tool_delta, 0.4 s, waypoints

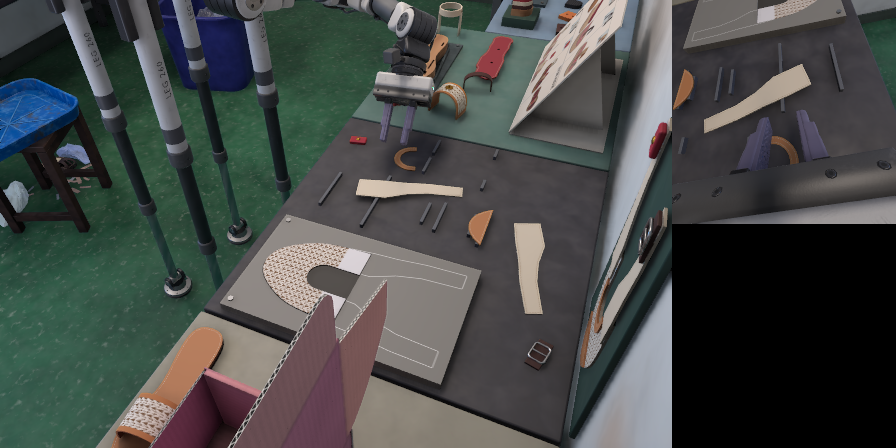R 83 635 899, -24 67 -70, -95 1 32, 30. Base. Camera 1485, -4 69 72, 100 5 0

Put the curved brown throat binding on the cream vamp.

R462497499516510487500 B500500500
